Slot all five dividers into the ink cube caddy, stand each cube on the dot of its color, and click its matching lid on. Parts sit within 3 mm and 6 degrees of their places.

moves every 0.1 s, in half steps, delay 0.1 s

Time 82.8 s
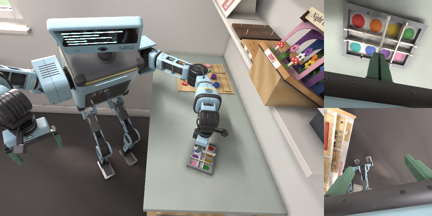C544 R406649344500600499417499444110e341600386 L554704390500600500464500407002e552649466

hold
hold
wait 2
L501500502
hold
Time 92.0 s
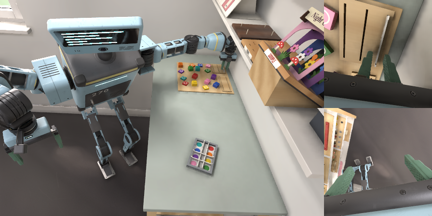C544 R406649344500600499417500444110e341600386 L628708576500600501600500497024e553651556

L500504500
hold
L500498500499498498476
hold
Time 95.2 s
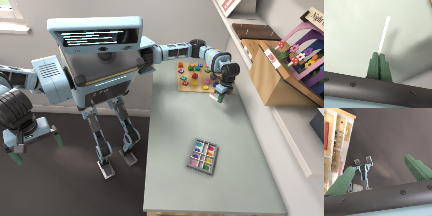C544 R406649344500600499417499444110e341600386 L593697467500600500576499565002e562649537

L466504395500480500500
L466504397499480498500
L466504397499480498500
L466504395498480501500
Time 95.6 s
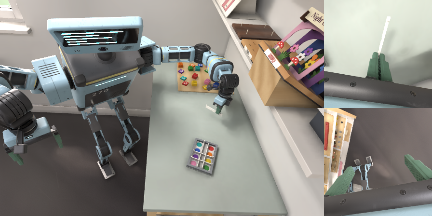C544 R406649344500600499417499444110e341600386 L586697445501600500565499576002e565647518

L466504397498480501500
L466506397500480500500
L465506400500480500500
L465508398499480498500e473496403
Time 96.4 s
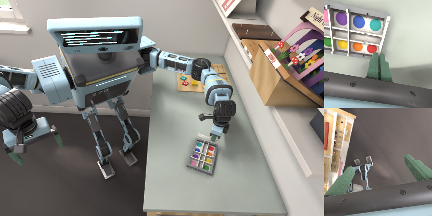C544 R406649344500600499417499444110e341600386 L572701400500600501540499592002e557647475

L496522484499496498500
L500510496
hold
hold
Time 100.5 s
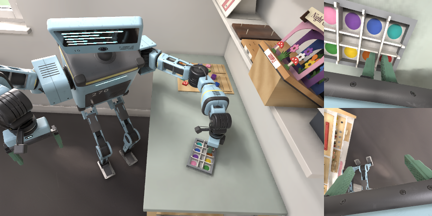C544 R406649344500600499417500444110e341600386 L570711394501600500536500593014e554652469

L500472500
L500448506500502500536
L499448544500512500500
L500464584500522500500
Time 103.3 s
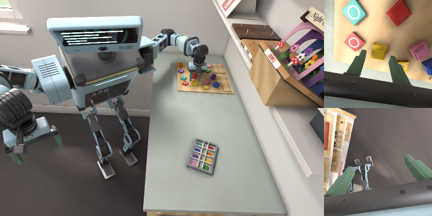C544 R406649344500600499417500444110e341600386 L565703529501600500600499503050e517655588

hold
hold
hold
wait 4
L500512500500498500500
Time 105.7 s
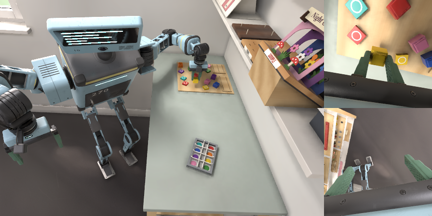C544 R406649345500600499417500444110e341600386 L565698522501600500600499502033e520655586

L501488387500508500500e589486438
L499492388500510500500e588486425
L500492390500508500500e582488421
L500496390498508501500
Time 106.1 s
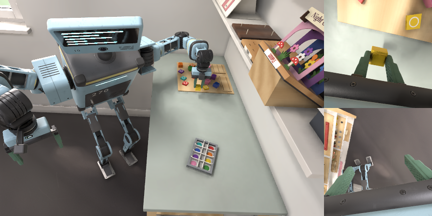C544 R406649344500600499417499444110e341600386 L565695498500600501600500495033e540652572

L499496388498510501500
L498496389499510498500
L498498389499508498500
L500498390498508501500
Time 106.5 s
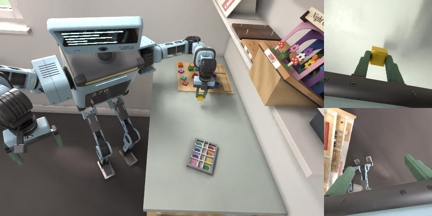C544 R406649344500600499417499444110e341600386 L565694473501600501599500488033e556649551

L499500388498508501500
L500500390499508498500e528488394
L500500390499510498500e519484393
L500500390500510500500
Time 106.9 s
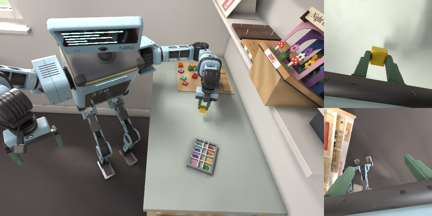C544 R406649344500600499417499444110e341600386 L566694449500600501598500482033e564648527

L498502390498508501500
L498502389497508499500
L498504390499510498500
L500504390500510500500
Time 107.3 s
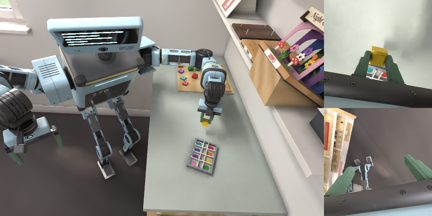C544 R406649344500600499417499444110e341600386 L566695424500600500597500475033e565646503

L500506390498508501500
L500508390497508499500
L499508392499508498500
L499510403499508498500
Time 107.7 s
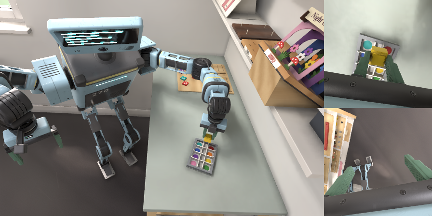C544 R406649344500600499417499444110e341600386 L566696400500600500595500469033e559647479

L502512415499508498500
L502512432497506499500
L502514452497504499500
L503512475
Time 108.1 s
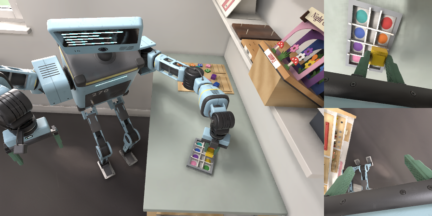C544 R406649344500600499417499444110e341600386 L566699382500600500593500464033e546647457

hold
L503500501500500500500
hold
hold
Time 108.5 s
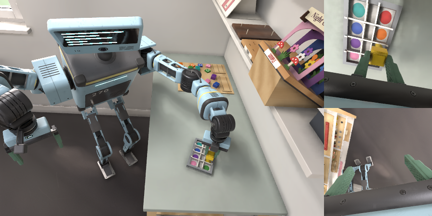C544 R406649344500600499417499444110e341600386 L566700380501600500593499464033e542648453

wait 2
L501510497
L501520497
L499526498
L500526500
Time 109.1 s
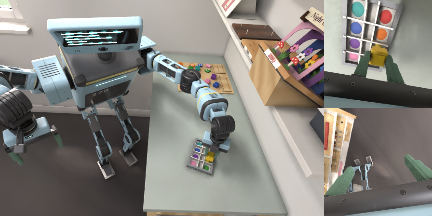C544 R406649344500600499417500444110e341600386 L566702380501600500593499464033e541649453

L500528500
L500530500
L502520499
hold
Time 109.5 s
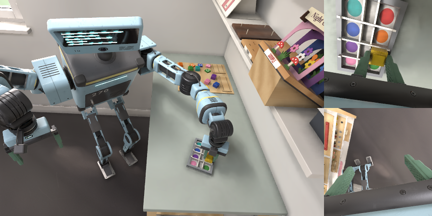C544 R406649344500600499417500444110e341600386 L566708380501600500593499464033e541652453

hold
hold
L500500500500500500517
hold
hold
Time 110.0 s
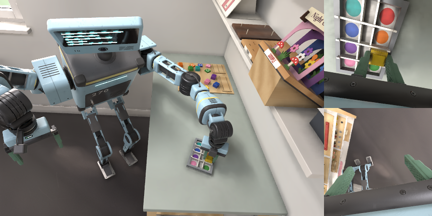C544 R406649344500600499417500444110e341600386 L566709380500600500593500464035e541652453

hold
L500490500
L500472500
L505464517
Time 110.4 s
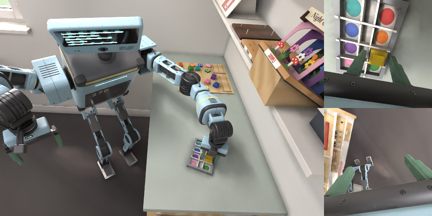C544 R406649344500600499417500444110e341600386 L566708380500600500593500464050e541652453

L513468549500504500500
L522476575500506500500
L526482589500508500500
L528488599500508500500e560490599
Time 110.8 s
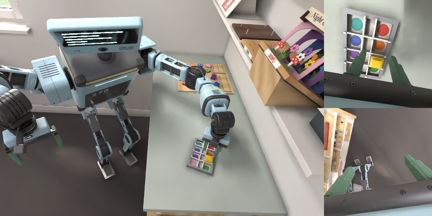C544 R406649344500600499417500444110e341600386 L569701389501600500592499461050e551649464

L528492601501508502500e549490603
L527494603501510502500
L527496603501510502500
L530496604500508500500
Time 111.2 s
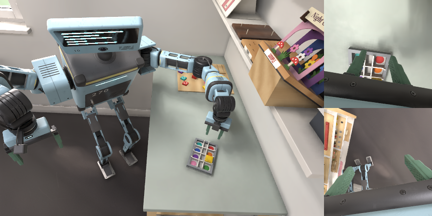C544 R406649344500600499417500444110e341600386 L574699411501600500589499455050e562648487

L529496603502508499500
L527498602503510501500
L527498602501510502500
L527500603500508500500
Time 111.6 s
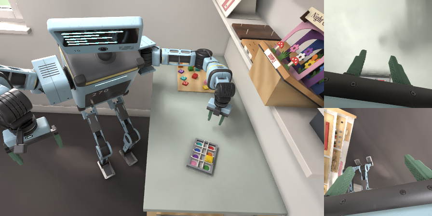C544 R406649344500600499417500444110e341600386 L580698434501600500586499449050e566648509

L527500603500508500500
L527500603501508502500
L527500602501508502500
L527502602502508499500
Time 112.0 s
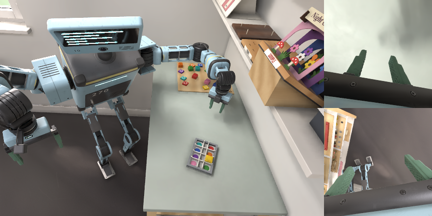C544 R406649344500600499417500444110e341600386 L586698457500600500583499444050e564649530

L527504602502510499500
L528502601500510500500
L528502601500508500500
L527504602501508502500
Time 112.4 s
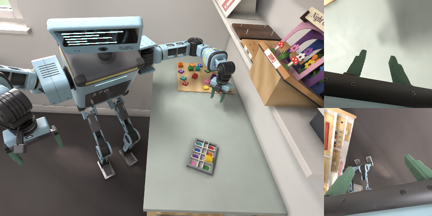C544 R406649344500600499417500444110e341600386 L591699479501600500578499438050e557650548

L527506603501508502500
L527506603500508500500e463506556
L527506602502508499500e465508551
L526506600502508499500e466506544
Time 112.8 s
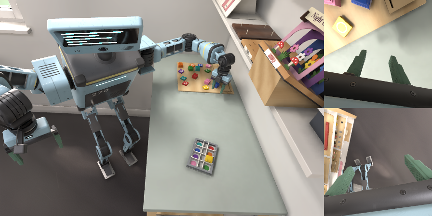C544 R406649344500600499417500444110e341600386 L597700502500600500574500433050e549650562

L525510593500508500500e468502537
L522514584500508500500e474504530
L516514560
L510512535500502500500
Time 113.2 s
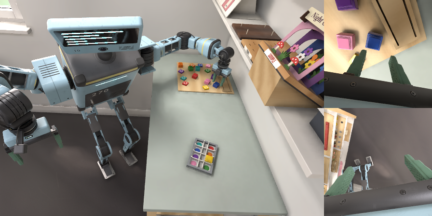C544 R406649344500600499417500444110e341600386 L602702523500600500570500428050e542652570

L503508518
hold
L500500500
hold
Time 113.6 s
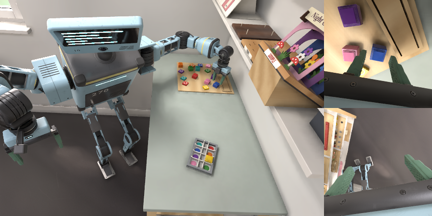C544 R406649344500600499417500444110e341600386 L603704528500600500569500428050e541652571

L499502498
L499512498
L499522498
L500522500500498500500
L500518500
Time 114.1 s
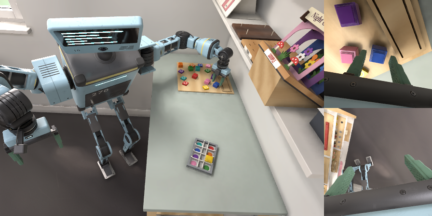C544 R406649344500600499417500444110e341600386 L603707527500600500569500428050e541652571

L500510500
hold
L500500500500500500460
L500500500500500500460
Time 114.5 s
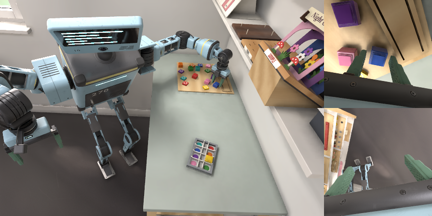C544 R406649344500600499417500444110e341600386 L603709527500600500570500428050e541652571

L500500500500500500460
L500500500500500500466
hold
L500478500
L500446500
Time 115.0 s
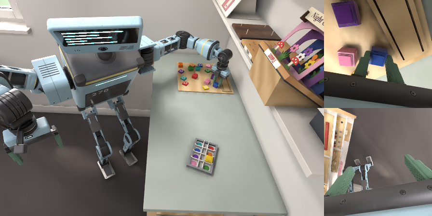C544 R406649344500600499417500444110e341600386 L603709527500600500570500428033e541652571

L490440476500498500500
L476456436500494500500
L467474408502492499500e527500472
L463484400500492500500e531504466
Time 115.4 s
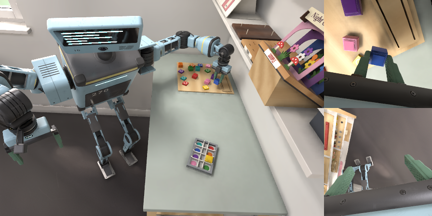C544 R406649345500600499417499444110e341600386 L601698521501600500571500430033e542650570

L463490400500492500500
L464494402500490500500
L464496402498490501500
L463496400498492501500
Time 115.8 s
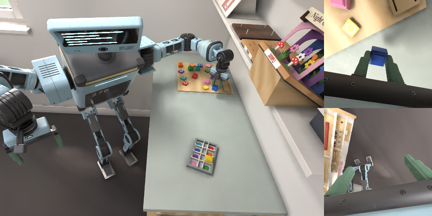C544 R406649344500600499417499444110e341600386 L593695499501600501576500435033e550650561

L463496400500492500500
L464498402500490500500
L462498401500490500500
L461498399498492501500e532492424
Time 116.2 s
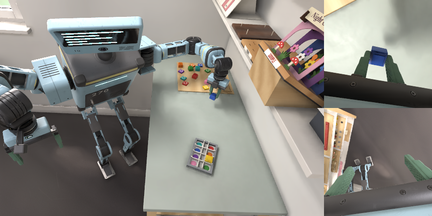C544 R406649344500600499417499444110e341600386 L585694477501600501580500441033e558650548

L463500399498492501500e528488420
L463500400500490500500
L463502400500490500500
L463502400499492498500
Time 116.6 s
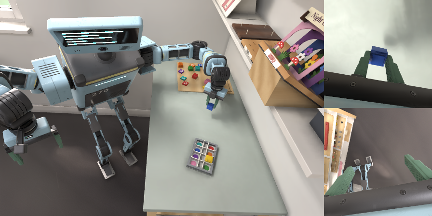C544 R406649344500600499417499444110e341600386 L577694455500600501585500447033e564648530

L462502403499492498500
L462502401498490501500
L463504400498490501500
L463504399500492500500e488492403
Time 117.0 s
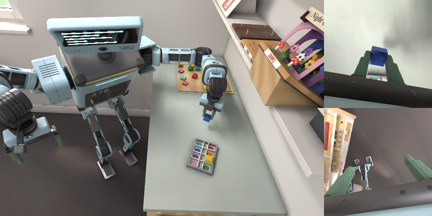C544 R406649344500600499417499444110e341600386 L569695433500600500588500453033e566648509

L461506399499492498500
L462506403497490499500
L465510409498492501500
L467510414500492500500
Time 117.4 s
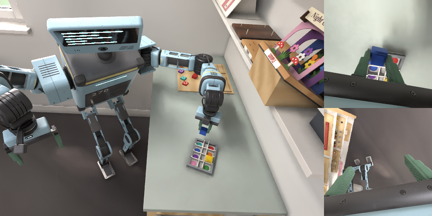C544 R406649344500600499417499444110e341600386 L561696411501600500591500459033e562647487

L473514429499494498500
L483514453499496498500
L492510475
hold
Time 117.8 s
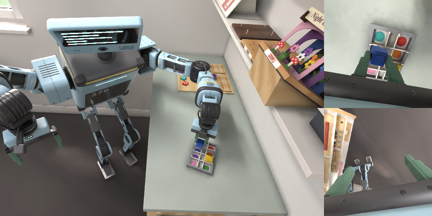C544 R406649344500600499417499444110e341600386 L555699396501600500593499463033e556648472

L499502498498500501500
hold
hold
L498506501
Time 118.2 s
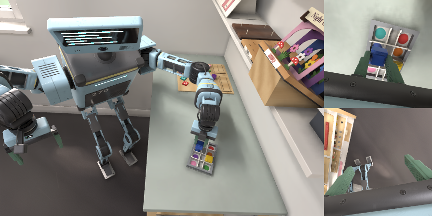C544 R406649344500600499417499444110e341600386 L555700395501600500593499464033e555648471

L499516503
L499524503
L500528500
L500530500
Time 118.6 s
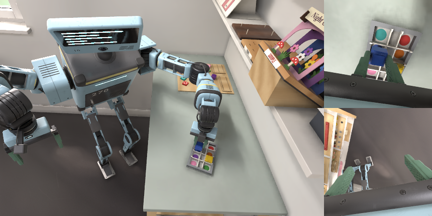C544 R406649344500600499417500444110e341600386 L555703395501600500593499464033e555650472

L500530500
L500524500
L500510500
L500502500
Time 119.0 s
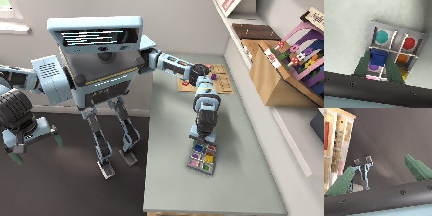C544 R406649344500600499417500444110e341600386 L555709395500600500593499464033e555653472

hold
L500502500500500500517
hold
hold
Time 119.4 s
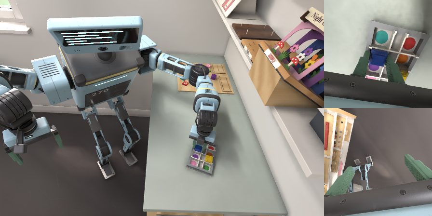C544 R406649344500600499417500444110e341600386 L555709395500600499593499464042e555653472

hold
hold
L500488500
L500470500
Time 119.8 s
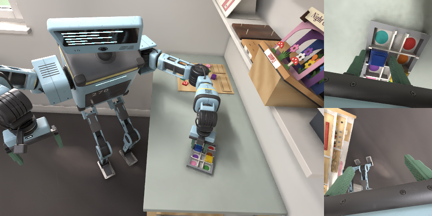C544 R406649344500600499417500444110e341600386 L555709395501600499593499464050e555653472

L506462526
L518464564500504500500
L526472595500506500500
L527484603500506500500e535488602
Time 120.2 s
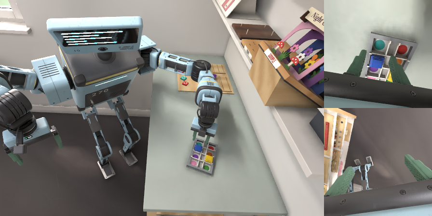C544 R406649344500600499417500444110e341600386 L557701404501600499592499462050e559650478

L527492603503508501500
L528492605503508501500
L526494606500506500500
L527496608500506500500
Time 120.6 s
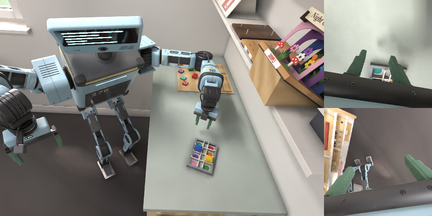C544 R406649344500600499417500444110e341600386 L563699427501600499590499457050e565649501

L529498607503508501500
L528498605503508501500
L528500605500506500500
L525500604500506500500
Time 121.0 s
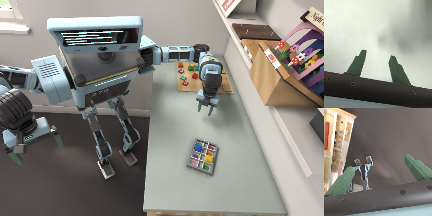C544 R406649344500600499417500444110e341600386 L568698451501600500588499452050e565649524

L525500604501506502500
L528500605503506501500
L528502605502508499500
L526502606500508500500
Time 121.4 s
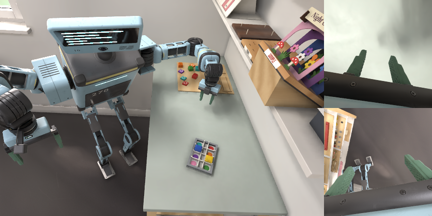C544 R406649344500600499417500444110e341600386 L574698474501600500585499448050e558650546

L525502604501506502500
L525502604503506501500e452506572
L526504606502506499500e447512567
L528504605500506500500
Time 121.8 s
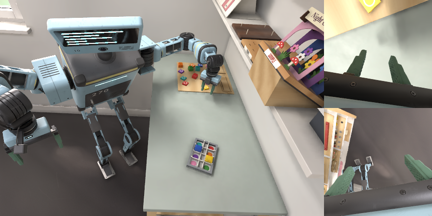C544 R406649344500600499417500444110e341600386 L580699497500600500582500443050e547650564

L527506603500506500500
L525508604500506500500
L525510602502506499500e455506538
L523510594502506499500
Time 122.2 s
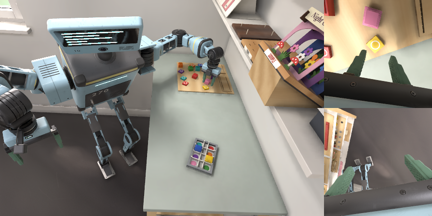C544 R406649344500600499417500444110e341600386 L585700521500600500580500440050e535651576

L519512572500506500500
L513516553
L507512527
hold
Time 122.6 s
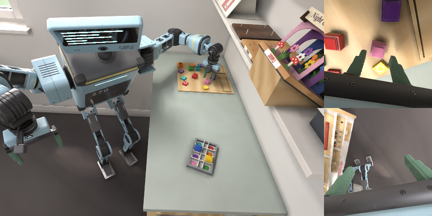C544 R406649344500600499417500444110e341599386 L589703535500600500578500437050e528652581

L501500502
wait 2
L502506499
L502516499
L501522502
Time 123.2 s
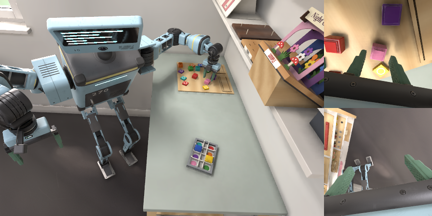C544 R406649344500600499417500444110e341599386 L589704536501600500578500437050e528651582

L501522502
L500514500
L500506500
hold
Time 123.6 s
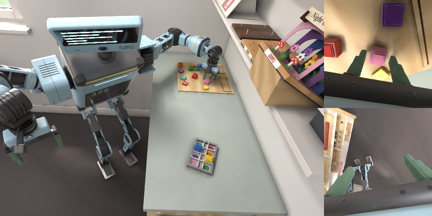C544 R406649344500600499417500444110e341599386 L589708536500600500578500437050e528651582

L500500500500498500460
L500500500500498500460
L500500500500500500460
L500500500500500500466
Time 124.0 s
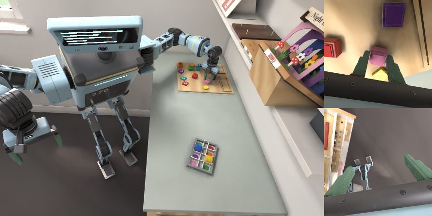C544 R406649344500600499417500444110e341599386 L589708536500600500578500438034e528651582

hold
L500478500e500508500
L499446498
L491440473
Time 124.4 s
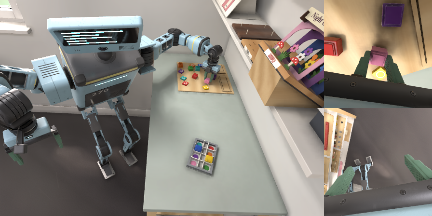C544 R406649344500600499417499444110e341599386 L589705536501600500578500438033e528652582

L482456434500498500500
L477474406500496500500
L473486398500494500500e546502464
L473492398501494502500
